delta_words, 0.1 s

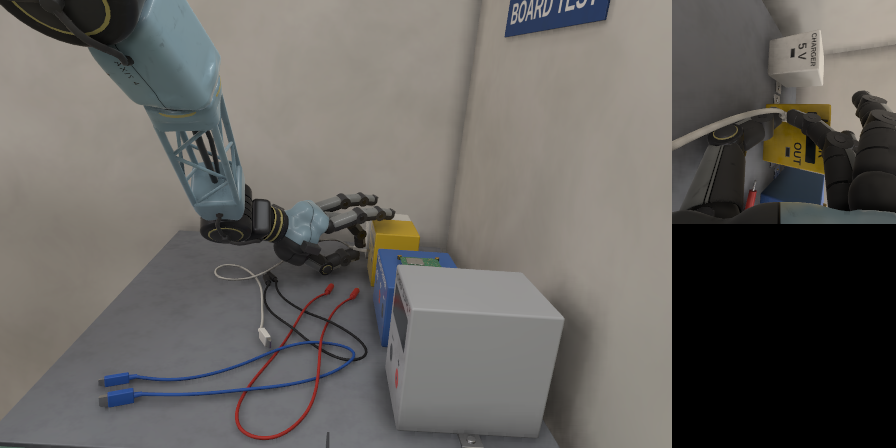R 58 329 934, 78 35 52, 40 -92 1, 1, tips 0 -13 176, 30 94 177, 0 12 177, -30 94 176. Camera 378, 2 29 96, 100 -7 0

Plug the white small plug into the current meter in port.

R right 10 down 8 near 3 tipleft 1 close 1t500520490i500500500m500468484r500500500
